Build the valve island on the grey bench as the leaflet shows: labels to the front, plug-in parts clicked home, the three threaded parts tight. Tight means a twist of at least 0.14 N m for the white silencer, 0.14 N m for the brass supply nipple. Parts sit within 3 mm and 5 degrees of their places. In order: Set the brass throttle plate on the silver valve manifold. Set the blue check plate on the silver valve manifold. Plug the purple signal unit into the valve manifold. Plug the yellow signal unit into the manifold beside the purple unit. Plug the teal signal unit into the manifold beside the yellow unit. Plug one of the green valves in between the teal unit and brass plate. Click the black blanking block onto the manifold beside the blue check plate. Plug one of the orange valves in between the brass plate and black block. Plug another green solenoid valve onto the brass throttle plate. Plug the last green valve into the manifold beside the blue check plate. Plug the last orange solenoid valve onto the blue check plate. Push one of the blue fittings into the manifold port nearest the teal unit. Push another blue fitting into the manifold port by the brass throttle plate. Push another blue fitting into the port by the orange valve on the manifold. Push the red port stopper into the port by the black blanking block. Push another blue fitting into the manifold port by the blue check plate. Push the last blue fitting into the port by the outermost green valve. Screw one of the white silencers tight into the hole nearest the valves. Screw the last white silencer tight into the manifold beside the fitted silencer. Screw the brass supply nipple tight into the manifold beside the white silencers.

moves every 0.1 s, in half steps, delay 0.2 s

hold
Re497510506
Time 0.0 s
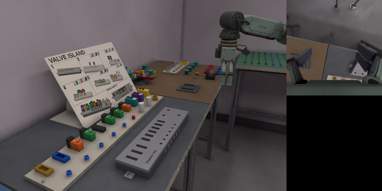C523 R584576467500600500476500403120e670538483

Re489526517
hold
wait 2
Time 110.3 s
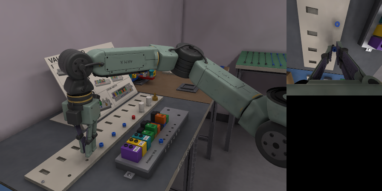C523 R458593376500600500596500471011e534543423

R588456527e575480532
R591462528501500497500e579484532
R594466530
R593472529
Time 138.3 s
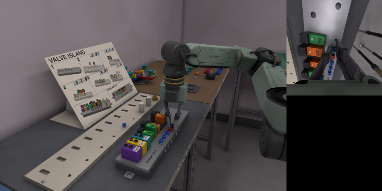C523 R523595411500600500596500471012e607551440

hold
R500494500500500500510
hold
hold
hold
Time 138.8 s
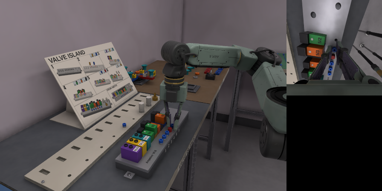C523 R523595411500600500596500471012e607551440

R500496500
R500486500
R500466500
R497444499
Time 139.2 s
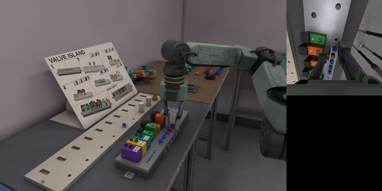C523 R523594411500600500596500471022e607550440

R492432502
R476436506
R457448510500500500505
R434472518
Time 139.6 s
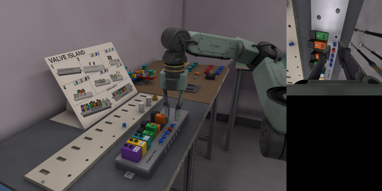C523 R522581412500600500596500471022e604543438

R417494523e421492507
R410516522
R410528522
R414538522
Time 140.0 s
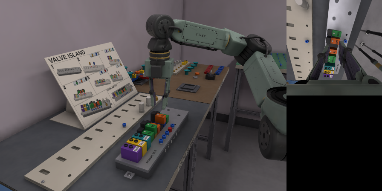C523 R509576415500600500596500471027e593540439

R419544522
R428546519
R441542514
R457538510
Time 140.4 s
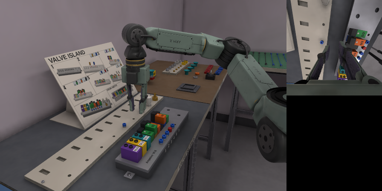C523 R490584420501600500596499471027e576542439

R472534506
R485528506
R492518502
R498510501
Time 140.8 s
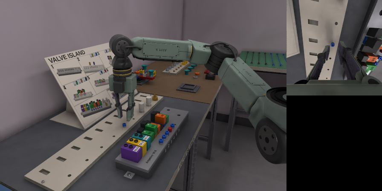C523 R480592422500600500596500471027e567546439

hold
hold
hold
R500510500
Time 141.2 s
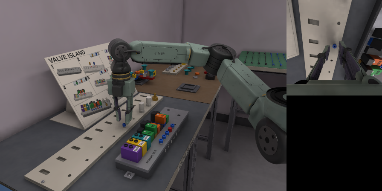C523 R479594422500600500596500471027e567546440

R500522500500500500497
R500526500e499522507
R500522500500500500496e501518506
R499516498
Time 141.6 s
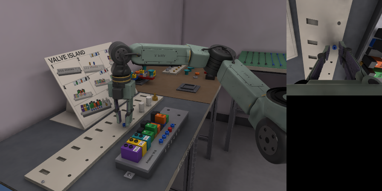C523 R479598422500600500596500471024e567549440

R500508500
hold
hold
R500500500500500500478
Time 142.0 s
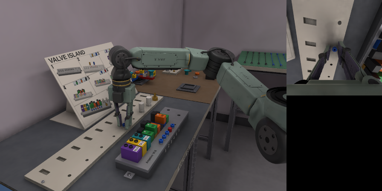C523 R479600422500600500596500471022e567550441

hold
hold
hold
hold
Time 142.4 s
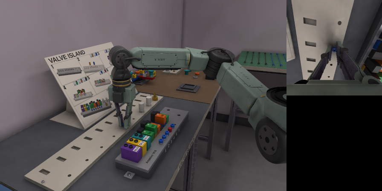C523 R479600422500600500596500471013e567550441

hold
hold
hold
R500484500
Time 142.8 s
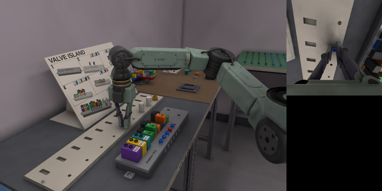C523 R479600422500600500596500471012e567550441

R502464499
R512442498
R526430497
R549430494
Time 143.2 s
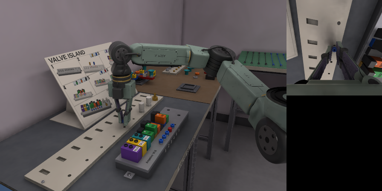C523 R480593422500600500596500471011e568546440

R570438491
R584450490
R593462490
R594476489e584502499
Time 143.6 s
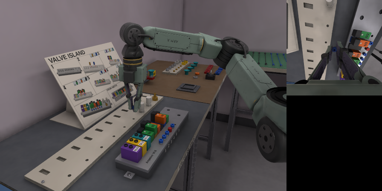C523 R495579421499600501596501471011e581540439

R597490490e586512498
R597510490e588522497
R586528489
R566544491
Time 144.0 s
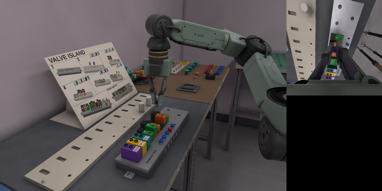C523 R513576419499600501596501471011e595540438

R543554495
R521552497e531512494
R511546499e525492488
R503530501e514490492
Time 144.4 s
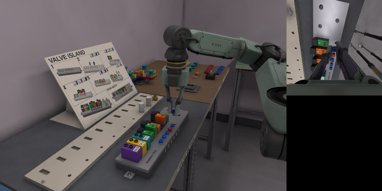C523 R526587417500600500596500471011e611547437

R500518500
R500510500
hold
hold
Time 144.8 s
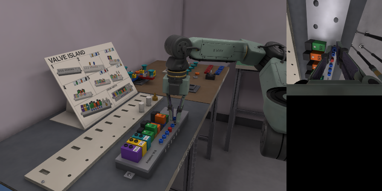C523 R526592417500600500596500471011e613546437

R500504500
R500508500
R500510500
R500510500
R500512500
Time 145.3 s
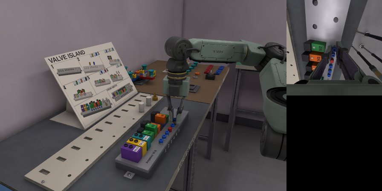C523 R526593417500600500596500471011e613546437

R500514500
R500514500
R500518500
R500520500
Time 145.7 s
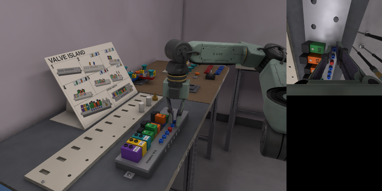C523 R526595417500600500596500471011e613547437

hold
R500508500
R500498500
R500496500
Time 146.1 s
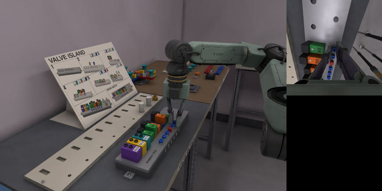C523 R526595417500600500596500471011e613547437

hold
hold
R500494500500500500510
hold
hold
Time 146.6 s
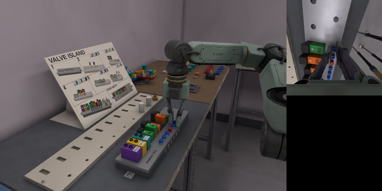C523 R526595417500600500596500471012e613547437

hold
hold
R500502500
hold
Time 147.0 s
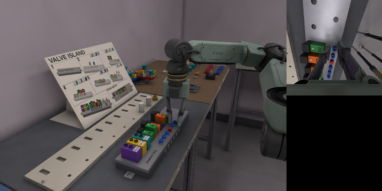C523 R526594417500600500596500471022e613547437

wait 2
R500482500
R498460501500496500500
R496440505500472500500
R489434513500442500515
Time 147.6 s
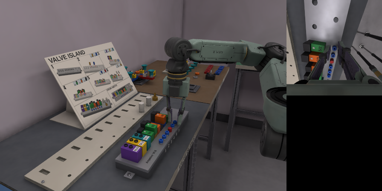C523 R526590417500600500596500472022e613545436

R473442533500416500500
R453458556499398498500e432536530
R439480572499390498500
R433498578500390500500
